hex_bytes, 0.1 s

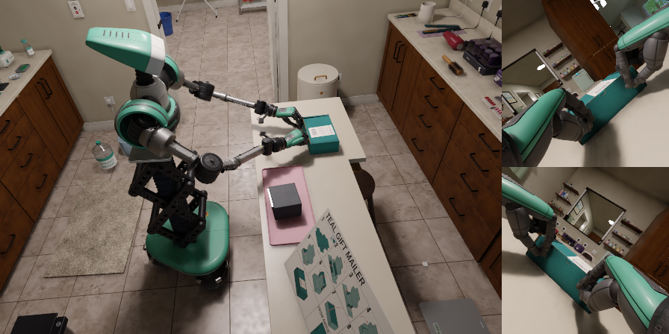R 167 1082 1298, 59 75 30, 67 -66 33, 0, tips 15 41 122, 24 48 125, 6 49 125, -10 41 61, -22 41 55. L 158 1083 1429, 63 75 -19, -72 66 22, 0, tips 15 -41 124, 24 -50 125, 7 -50 125, -10 -41 61, -21 -40 55. Base. Camera 2007, -6 68 73, 100 8 0

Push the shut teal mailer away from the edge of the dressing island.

8057E878281C7F2807FFF80080080080180F80680080080080080080080080080081583378B7F580C81BFFF800800800800800800800800800800800800800800800800800800
